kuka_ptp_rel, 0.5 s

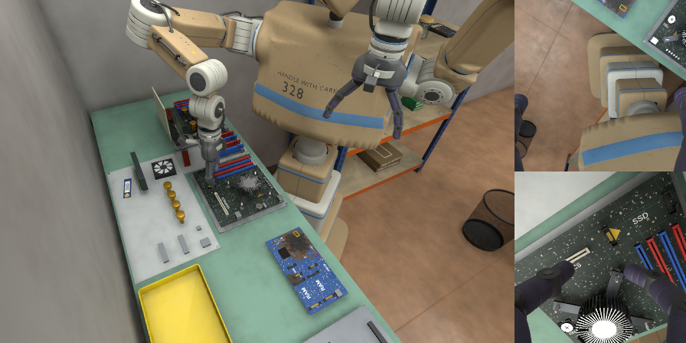R joints 114 25 -115 118 -67 10 -20, 342 -195 79, 0 0 -100, -93 -37 -1, 44, tips 0 -31 146, 0 29 147. L joints 161 17 -111 109 -69 62 -89, 279 153 352, 0 0 -100, 0 -100 0, 126, tips 0 75 146, 0 -74 147. Torso joints 458. Base. Camera 846 180 719, -64 -30 -71, -45 89 3

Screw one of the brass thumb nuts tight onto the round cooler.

R: PTP_REL {A1 3.33, A2 10.46, A3 -10.31, A4 -13.12, A5 1.73, A6 5.01, A7 -82.10}
R: GRIP(31.0)
R: SET_thumb({thumb_x 0.0, thumb_y 1.4, thumb_z 0.4})
R: SET_index({index_x 0.0, index_y -2.9, index_z -0.5})
L: PTP_REL {A1 0.17, A2 -0.08, A3 -0.09, A4 -0.19, A5 -0.11, A6 0.19, A7 -0.23}
SET_torso({t1 -1.0})
